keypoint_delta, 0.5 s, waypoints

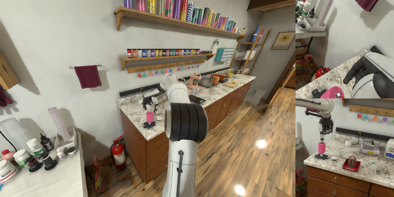R 19 439 674, 0 100 0, -86 0 51, 39, tips 21 25 177, 22 108 178, 9 63 101, -14 56 89, -31 56 81. Base. Camera 599, 0 45 89, 100 0 0

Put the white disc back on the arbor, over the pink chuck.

R548525534504499497497499502t500500500i500500500m500499504r500501504l501500503 B500500500
